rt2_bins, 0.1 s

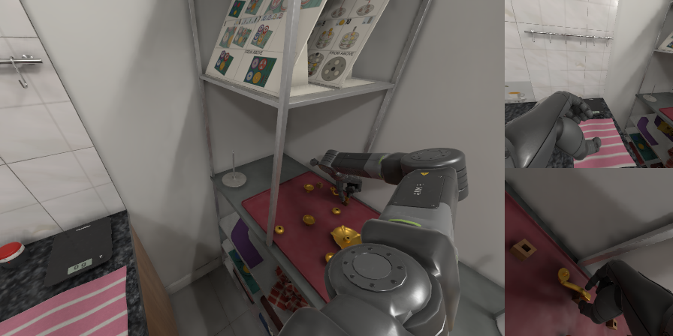R 168 -778 42, -30 4 -95, -25 -97 3, 11, tips 15 29 124, 15 65 126, 6 44 74, -10 40 66, -22 39 59. L 301 318 365, 8 -70 -71, -98 10 -20, 40, tips 15 -20 124, 21 -74 125, 4 -74 125, -12 -75 122, -27 -77 109. Base. Head -47 33. Camera 59 -66 583, 56 -61 -56, -73 -68 1

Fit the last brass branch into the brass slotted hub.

0 128 128 128 133 141 128 229 128 128 128 128 128 128 128 128 128 128 128 128 128 128 128 128 128 128 128 128 128 150 128 128 128 128 128 128 128 128 128 128 128 128 128 128 128 128 128 128 128 128
